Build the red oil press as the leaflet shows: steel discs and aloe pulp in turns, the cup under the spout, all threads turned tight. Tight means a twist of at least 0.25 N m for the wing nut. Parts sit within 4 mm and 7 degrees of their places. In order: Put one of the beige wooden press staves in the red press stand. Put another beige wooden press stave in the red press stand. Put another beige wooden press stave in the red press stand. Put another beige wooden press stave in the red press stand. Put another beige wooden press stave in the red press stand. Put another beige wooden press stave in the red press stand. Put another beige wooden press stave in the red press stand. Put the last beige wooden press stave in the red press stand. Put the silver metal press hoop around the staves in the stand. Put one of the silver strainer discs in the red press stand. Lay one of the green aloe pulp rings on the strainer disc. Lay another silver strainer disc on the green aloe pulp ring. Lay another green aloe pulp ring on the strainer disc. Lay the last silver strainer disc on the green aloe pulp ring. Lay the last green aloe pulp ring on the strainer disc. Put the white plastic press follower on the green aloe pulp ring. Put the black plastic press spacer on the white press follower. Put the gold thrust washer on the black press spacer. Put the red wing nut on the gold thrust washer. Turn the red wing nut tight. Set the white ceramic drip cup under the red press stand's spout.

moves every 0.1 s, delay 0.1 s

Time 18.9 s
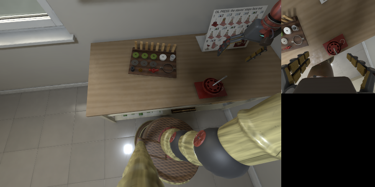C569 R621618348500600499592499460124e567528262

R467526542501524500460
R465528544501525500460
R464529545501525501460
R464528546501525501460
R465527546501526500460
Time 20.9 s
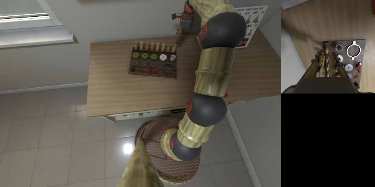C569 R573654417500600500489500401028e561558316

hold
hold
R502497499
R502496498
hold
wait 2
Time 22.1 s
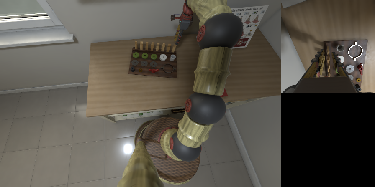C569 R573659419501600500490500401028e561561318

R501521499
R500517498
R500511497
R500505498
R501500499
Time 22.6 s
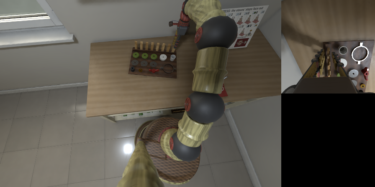C569 R573667419501600500490500401028e561563320

hold
R501498499500500499472
hold
hold
hold
hold
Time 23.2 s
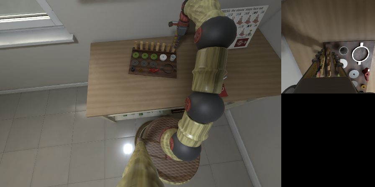C569 R573667419502600500490500401020e561564320

hold
hold
hold
hold
hold
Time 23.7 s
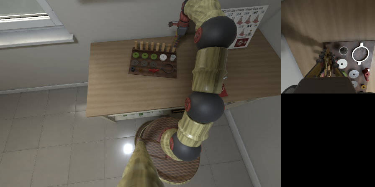C569 R573667419502600500490500401006e561564320

hold
hold
R501493498
R501486498
R502477497500499501500
R504472494500498501500
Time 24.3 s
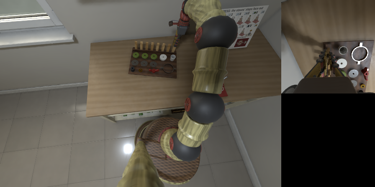C569 R573665419502600500490500401006e561563319

R511471484500496500500
R518473474500493500500
R526472463500489500500
R531469456499487500500
R534466452499486500500
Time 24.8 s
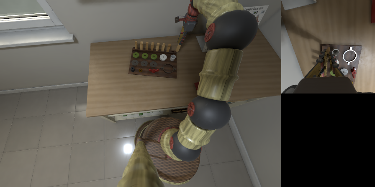C569 R581650407501600501503501400006e564549305

R534466451499485500500
R534466452499485500500
R534466451499485500500
R535466451499485500500
R535466451499485500500
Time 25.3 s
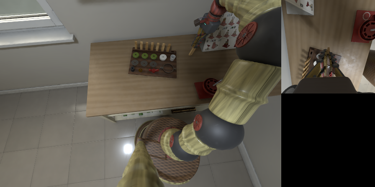C569 R598634383501600501529501404006e567536283

R536467450498485500500
R536468450498484499500
R536471449499484499500
R536473448499484499500
R537476446499484500500
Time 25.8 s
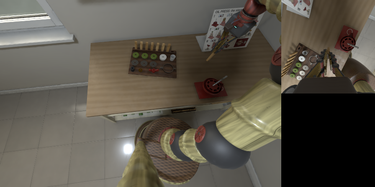C569 R614620361501600501552500414006e568530268

R538479447499484500500
R536485450499485500500
R532492455499486499500
R525506463499489499500
R519520472499491499500
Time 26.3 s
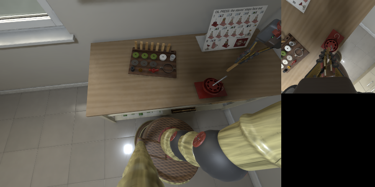C569 R632612336500600501573501431006e566526255

R512534482499494499500
R507541490499497499500
R502541495
R499537498
R499526499
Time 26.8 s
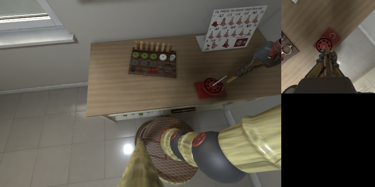C569 R638631327500600500579500438006e570528256

R498516499
R499505499
hold
hold
hold
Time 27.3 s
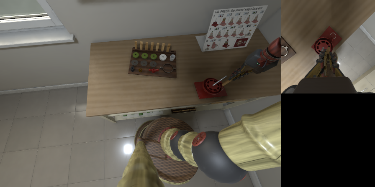C569 R638637327500600500579500438006e571529257

hold
hold
R498499500
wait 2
R498498499
hold
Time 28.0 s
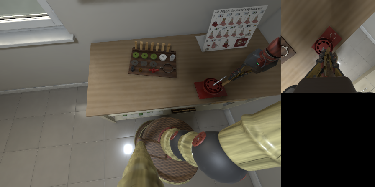C569 R638637327500600500579500438006e571529257

R499499499
R500503497
R501508496
R501515495
R500520496
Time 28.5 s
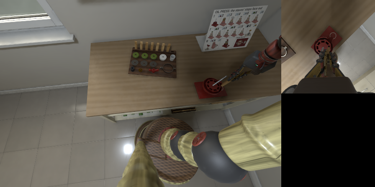C569 R638641326500600500579500438006e572530258

R500519498
R499513499
hold
R498500498
hold
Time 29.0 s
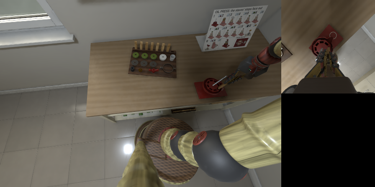C569 R638647326500600500579500438006e573531259

R499499499
hold
R500501500
R500504500
R500507499
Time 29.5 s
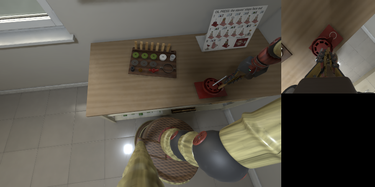C569 R638648326500600500579500438006e573531260

R499508499
R499508499
R499508499
R499508499
R499506499
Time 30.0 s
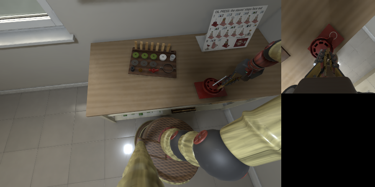C569 R638653326500600500579500438006e575532261

R499503499
hold
hold
R499500499500500500510
R499500499500500500509
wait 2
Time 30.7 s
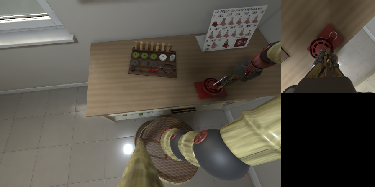C569 R639654326500600500579500438007e575532262

hold
hold
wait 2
R499493499
R500487499
R500476499
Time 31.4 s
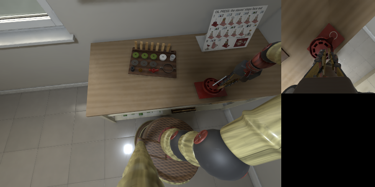C569 R638654326500600500579500438015e575532262

R499468499
R497458502500498500500
R494454506500496500513
R488460514500491500500
R481471521500486500500
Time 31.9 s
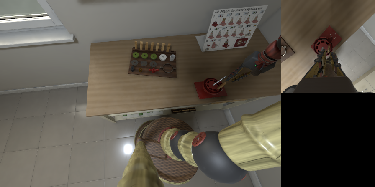C569 R637635328501600500581500441015e569528257

R473488531499480500500
R467499539499475500500
R463509545500471501500
R461512546501470501500
R460514546501469500500
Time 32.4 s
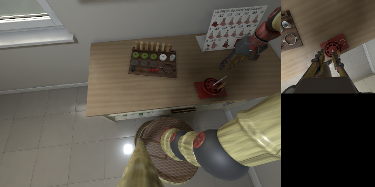C569 R624632344501600499596499474028e569529262

R460514546501469500500
R459515547500469500500
R460515547500469501500
R460515547501469501500
R461514547501469501500
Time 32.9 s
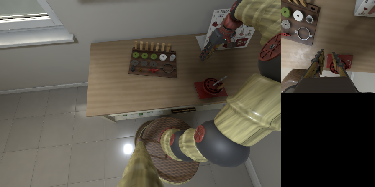C569 R604639368501600499596499528028e568534278

R461514547501469500500
R461515547501469500500
R461515547501469501500
R461515546501469501500
R462514546501469501500
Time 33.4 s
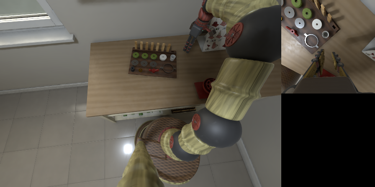C569 R582648395501600499563500578028e563546300

R463514545501470500500
R467513541501473500500
R471512536501476501500
R478510527501481501500
R485508519501486501500
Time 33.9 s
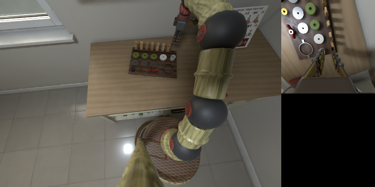C569 R565655416501600498519501598028e557559316

R492508509501493500500
R497508503501497500500
hold
R501501499
hold
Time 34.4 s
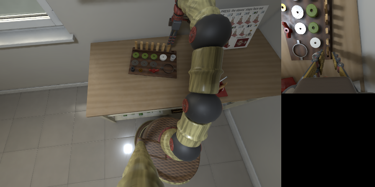C569 R561659420501600499510501600028e556562319

hold
hold
R501498498
R502498497
R503497497
hold
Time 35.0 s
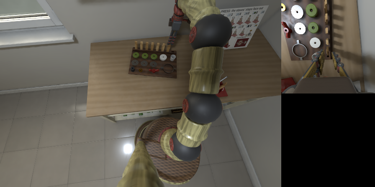C569 R561659420501600499510501600028e556561319

hold
hold
R500502498
R500507498
R500513498500500501500
